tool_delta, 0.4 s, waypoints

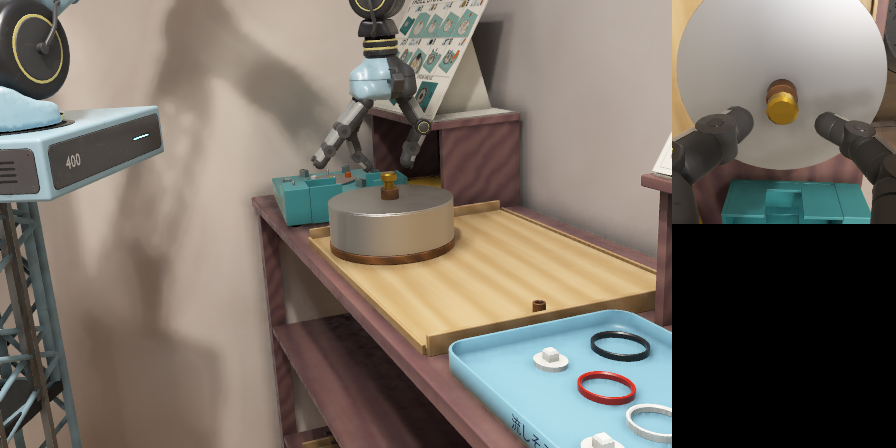R 73 231 1281, 0 100 0, -99 0 -17, 49, tips 0 -37 175, 30 123 159, 0 35 178, -30 118 163. Camera 402, -2 26 97, 100 7 0

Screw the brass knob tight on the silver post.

R505537435500500500511t500494500i500502498m500505500r500507495
